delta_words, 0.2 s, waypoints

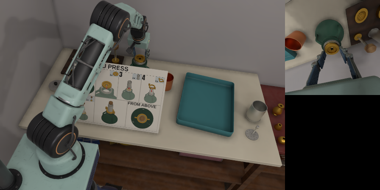R 40 815 1012, 9 92 38, -96 -1 26, 56. Base. Camera 964, 5 75 67, 100 -6 0

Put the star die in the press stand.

R down 3 tipaway 0 open 12 B499500500
